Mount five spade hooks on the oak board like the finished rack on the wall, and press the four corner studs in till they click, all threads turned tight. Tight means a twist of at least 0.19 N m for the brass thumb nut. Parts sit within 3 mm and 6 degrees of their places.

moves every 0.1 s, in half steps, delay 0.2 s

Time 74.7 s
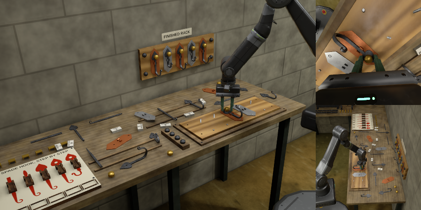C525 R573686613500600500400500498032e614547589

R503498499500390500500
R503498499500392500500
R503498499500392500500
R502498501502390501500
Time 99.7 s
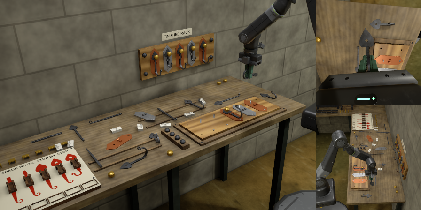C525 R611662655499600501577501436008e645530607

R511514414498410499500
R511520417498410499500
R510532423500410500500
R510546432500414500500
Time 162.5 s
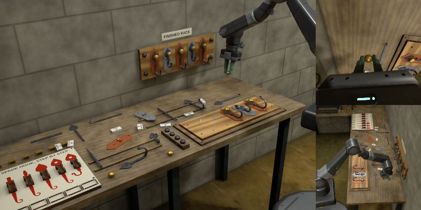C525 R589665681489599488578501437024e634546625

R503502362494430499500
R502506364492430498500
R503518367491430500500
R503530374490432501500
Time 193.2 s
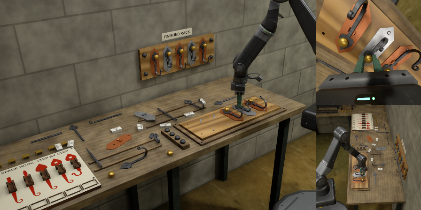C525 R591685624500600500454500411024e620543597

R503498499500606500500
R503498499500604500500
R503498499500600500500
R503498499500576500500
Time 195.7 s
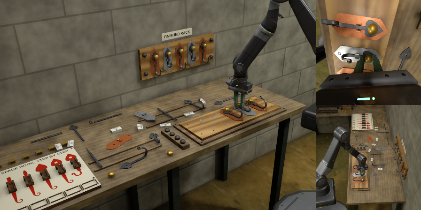C525 R591685624500600500440500580024e620543597

R503498499500538500500
hold
hold
hold
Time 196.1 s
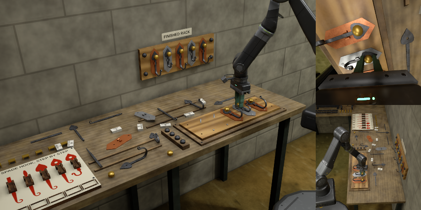C525 R591685624500600500471500596024e620543597

hold
hold
hold
R502488501
R503474499
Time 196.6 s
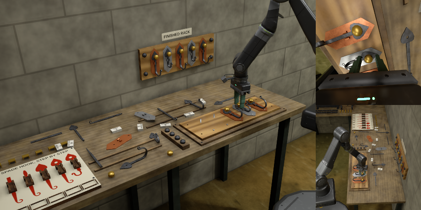C525 R591685624500600500471500596042e620543597

R503452499
R503438499
R503436499
R503444499
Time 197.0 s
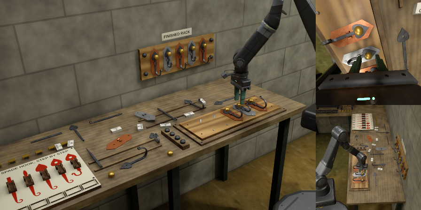C525 R591676624500600500471500596042e627537595

R503458499
R502474501
R502488501
hold
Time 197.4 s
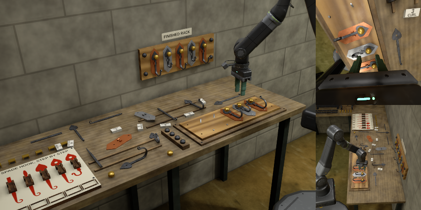C525 R591667624500600500471500596042e633532592

hold
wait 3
B501506500
B503516500
B505527500
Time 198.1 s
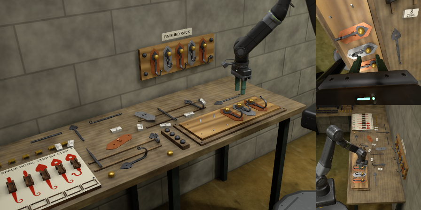C525 R591667624500600500471500596042e633532592

R497500496 B506538500
B508547500
B509554500
B510560500
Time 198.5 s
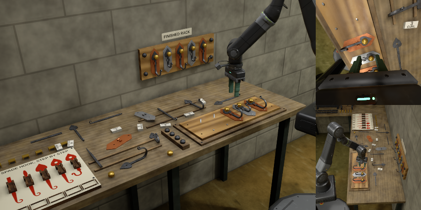C525 R577667616500600500471500596042e620532584

B511564500
B512565500
B511564500
B510562500
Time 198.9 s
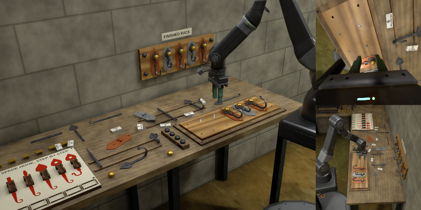C525 R553667602500600500471500596042e596532570

B510558500
B509552500
B507544500
B506534500
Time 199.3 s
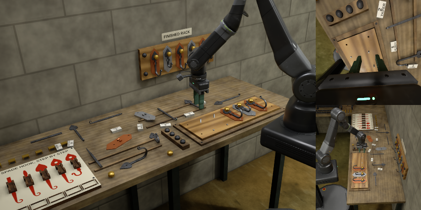C525 R531667588500600500471500596042e574532557

B504523500
B502512500
hold
hold
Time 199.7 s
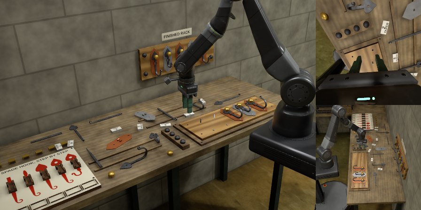C525 R521667583500600500471500596042e564532551

hold
hold
hold
hold
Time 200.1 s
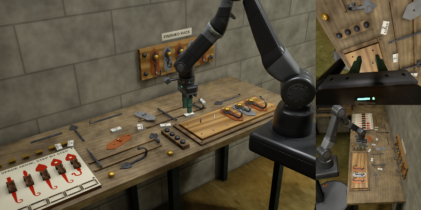C525 R522667583500600500471500596042e564532551

hold
R494490499500484500500
R482484495500464500496
R460482489500440500500
R441484486500420500500
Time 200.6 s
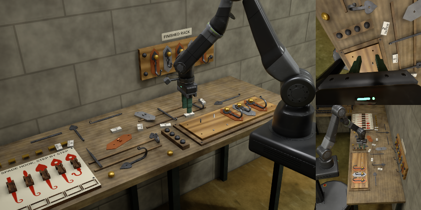C525 R520666583500600500463500593042e564532550

R429488484500408500500
R425492484500402500500
R425496484500400500500
R425496484500400500500
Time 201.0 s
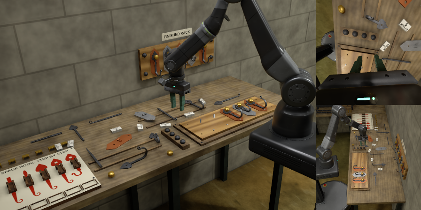C525 R507663580501600500416500555038e558535548

R425496484500400500500
R425498484500398500500
R425498484500398500500
R425498484500400500500
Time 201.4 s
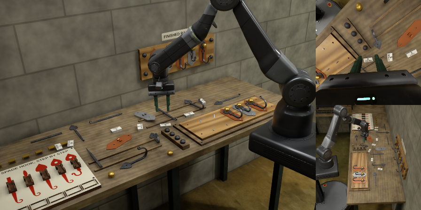C525 R490662576501600501402501483038e550542546

R425498484500400500500
R425500484498398499500
R425504484498398499500
R425508484500400500500
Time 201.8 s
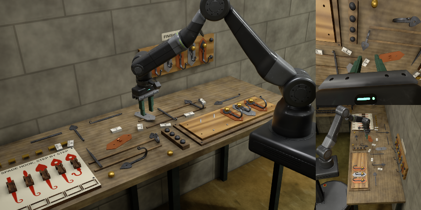C525 R473662572501600501441502420038e541550544

R427514483500400500500
R429520484500398500500
R434532487500398500500
R443542487498404499500
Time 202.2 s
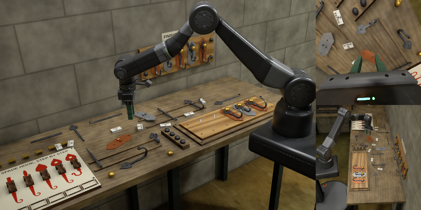C525 R456665568501600501512501401038e531562542

R461552492498422499500
R477556496500444500500
R491544500501470503500
R500528500501490503500
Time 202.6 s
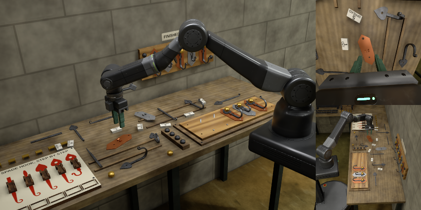C525 R445675566502600501569500428038e523575541

R504510500500498500500
R503502499
hold
hold
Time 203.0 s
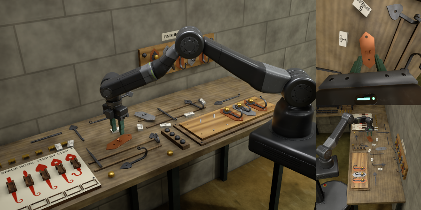C525 R444681566501600502576500435038e522578541

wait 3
R504506502499500502500
R504518502
R503532504498498504500
R504538502
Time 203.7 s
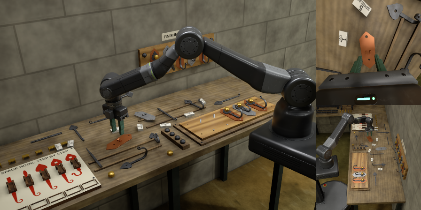C525 R444682566501600501576500435038e521579542

R504534502
R503526499
R502516501499500502500
R503510499
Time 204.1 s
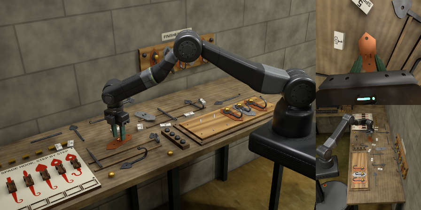C525 R444690567500600501576501435038e520582542

R503504499
R503500499
R503498499500500500462
hold
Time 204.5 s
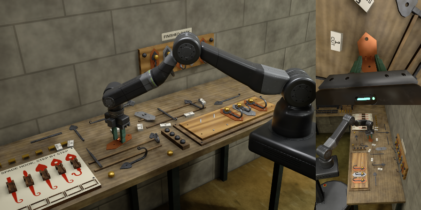C525 R444692567499600500576501435038e519583542

hold
hold
hold
hold
hold
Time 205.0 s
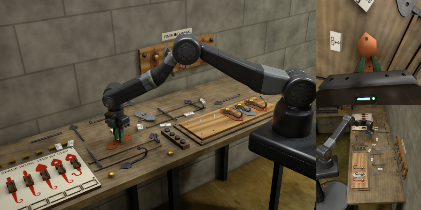C525 R444692567499600500576501435020e519583542

hold
R502482501
R504464500
R511438501
R521420503500502500500
R544410508500516500500
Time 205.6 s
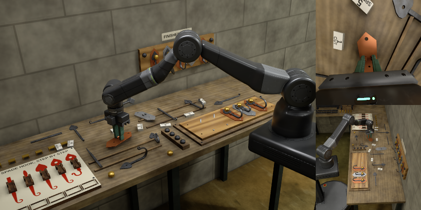C525 R445686567499600500576501435020e521579542

R571416512500532500500
R600432516500552500500
R619452520498568499500
R629474523498576499500
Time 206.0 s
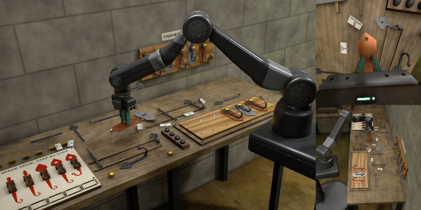C525 R459669569499600500559501419020e533559543

R633488523498576499500
R633496523500576500500
R633498523500578500500
R633498523499578497500
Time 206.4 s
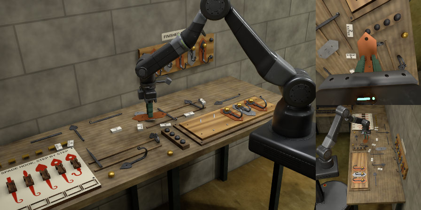C525 R487666575499600500506500400020e548543546

R633498523499576497500
R633502523500576500500
R633506523500576500500
R630518521500574500500
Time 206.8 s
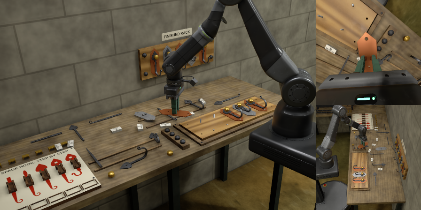C525 R516667580499600500450500413020e562533549

R619534520500568500500
R588546514498546499500
R552550508498522499500
R523544504501506498500
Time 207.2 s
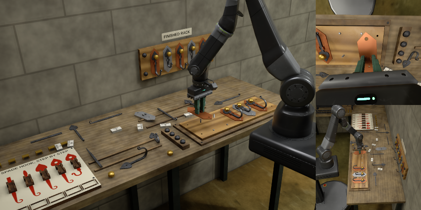C525 R540674584499600500416499446020e567531555

R508530502
R503514499
hold
hold
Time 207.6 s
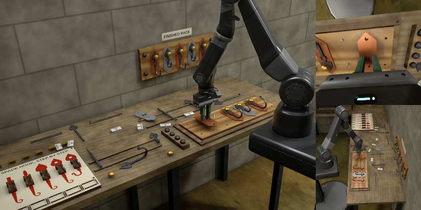C525 R543681585500600500414500448020e562536558

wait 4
R501498498
R500502500500502500500
R500506500
R502506501
R503506499
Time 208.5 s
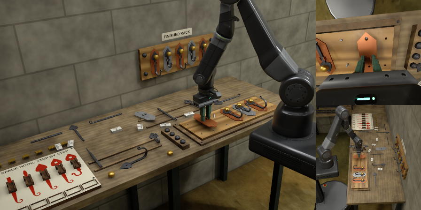C525 R543682585500600500414500449020e561536559

R503508499
R501508498
R501508498
R503508499
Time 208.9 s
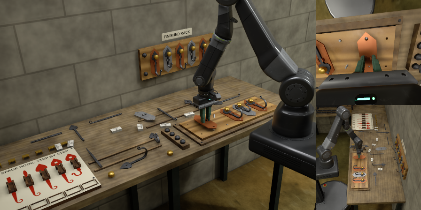C525 R543684585500600500414500449020e559538560

R503508499
R503506499
R500506500
R502506501
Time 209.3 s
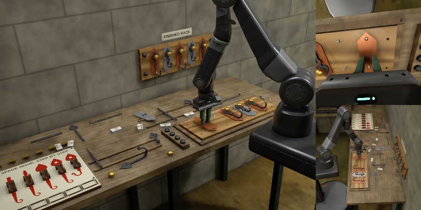C525 R543686585500600500414500449020e557539560

R503502499
R503498499
hold
hold
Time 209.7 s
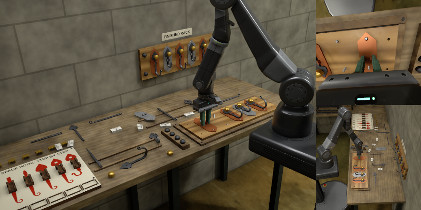C525 R543687585500600500414500449020e556540561

hold
hold
hold
R501498498500500500518
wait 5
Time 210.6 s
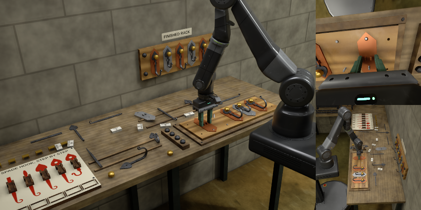C525 R543687585500600500414500449038e556540561

R503484499
R501466498
R491442491499494502500
R475426479500484500490
R445428458500462500500
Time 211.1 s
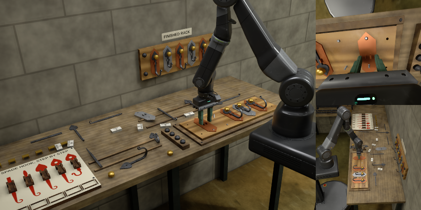C525 R542682585500600500414500448038e562535557

R417444439500442500500
R403464428500434500500
R398480423499434502500
R397492423497434501500
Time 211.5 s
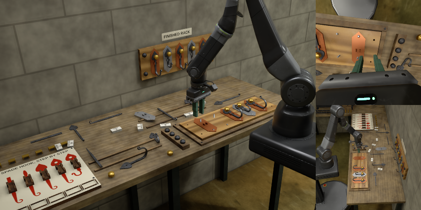C525 R528669574500600500435500424028e566530545

R397496423499434502500
R396498424499434502500
R397498423499434502500
R397500423499434502500
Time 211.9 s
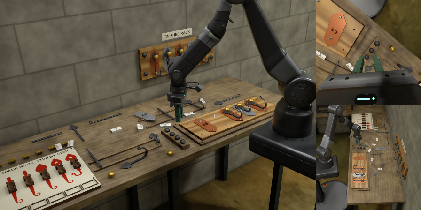C525 R506667557499600500480500402028e557535536

R398502423499434502500
R399506426499434502500
R403512428501436503500
R419524440501452503500
